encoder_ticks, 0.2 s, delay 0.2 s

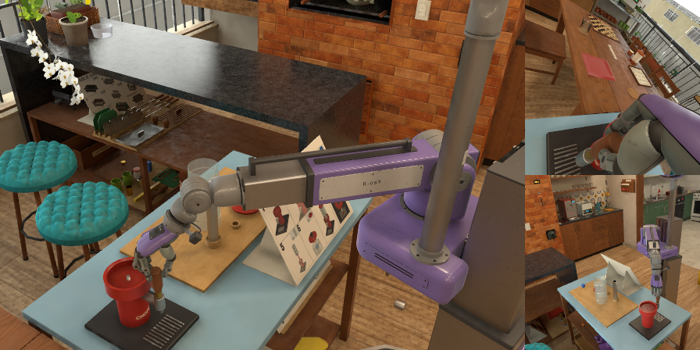R joints -59 89 125 1 -53 0, 401 624 222, -2 0 -100, 51 86 -1, 20, tips 15 31 121, 21 65 123, 4 67 123, -12 60 120, -28 62 108. Torso joints 712. Base. Camera -422 1083 1096, 60 -59 -54, -70 -72 1
1376,3065,125,2059,1446,2048,20,15,31,121,21,65,123,4,67,123,-12,60,120,-28,62,108,712,0,0,2048

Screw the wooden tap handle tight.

1286,3065,155,1694,1263,2732,5,17,51,114,20,51,120,5,61,121,-12,61,120,-27,63,108,712,0,0,2048
